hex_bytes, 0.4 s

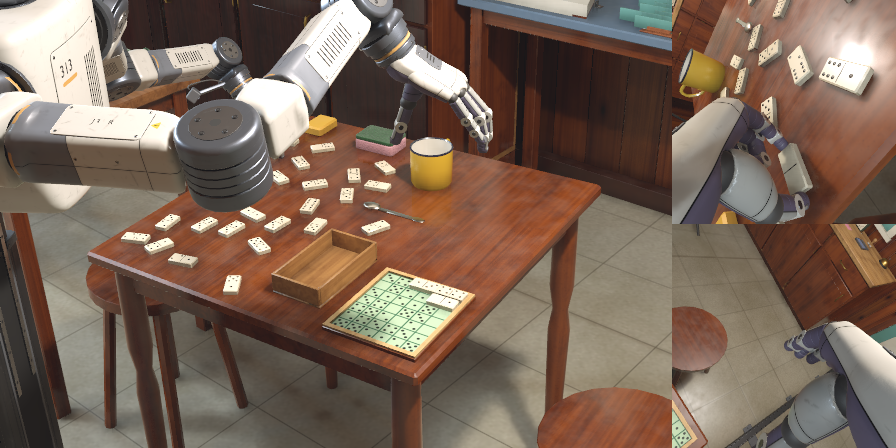R 112 609 1302, 0 100 0, 99 0 -13, 96, tips 15 -12 123, 21 106 124, 4 106 125, -13 107 122, -28 104 102. L -186 968 2049, 21 97 16, -65 2 76, 30, tips 14 -14 124, 15 -76 126, 6 -43 74, -10 -41 66, -21 -39 59. Base. Camera 983, -2 49 87, 100 5 0

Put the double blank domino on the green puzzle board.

8008008008008008000008008008008008008008008008008008008008008008007CE7436728138028C7DAE80279F7F18068477F18017FF7D18008007DE80D7F37DE800800800
